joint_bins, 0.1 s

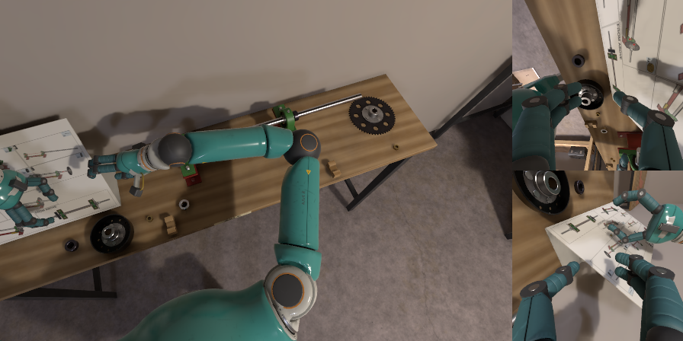R joints 118 59 -61 114 -94 44 -171, 514 93 183, 29 81 -51, 2 53 85, 51, tips 0 -35 146, 12 33 147, -12 33 146. L joints 132 83 -80 92 -58 103 28, 492 264 141, -17 -16 -97, 95 -28 -12, 45, tips 0 32 145, 12 -31 146, -12 -31 146. Torso joints 332. Base. Camera 108 -150 841, 39 -16 -91, -35 -94 1

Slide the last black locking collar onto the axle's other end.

128 128 128 128 128 128 128 104 128 128 128 128 128 128 128 128 128 122 133 129 132 134 126 117 93 128 128 128 128 128 128 128 128 128 128 128 128 128
